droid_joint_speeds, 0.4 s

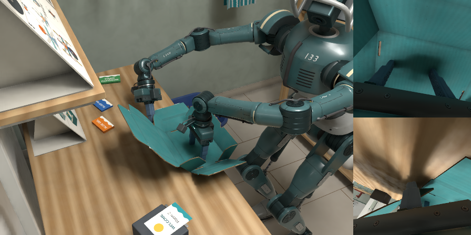R joints 76 36 -76 57 -64 68 -111, 622 -179 894, 14 66 -74, -81 -36 -47, 0. L joints 96 12 -107 76 -85 74 -119, 529 25 876, 9 0 -100, -3 -100 0, 79. Torso joints 344. Base. Camera 996 893 1840, -31 -70 -64, -91 42 -2

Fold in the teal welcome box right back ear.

[0.03, 0.12, 0.00, 0.52, -0.05, 0.03, 0.14, 1.00, 0.00, 0.00, 0.00, 0.00, 0.00, 0.00, 0.00, 0.27, 0.000, 0.000, 0.000, 0.000]
